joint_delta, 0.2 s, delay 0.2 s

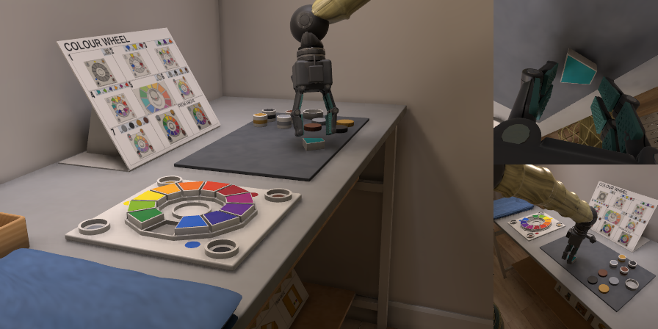R joints 141 51 13 104 -43 -61 65, 648 -431 56, -19 25 -95, -80 -60 0, 58. Torso joints 552. Camera 143 639 343, 52 -80 -30, -85 -53 -3

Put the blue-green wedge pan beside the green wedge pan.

R489498500499500510498500
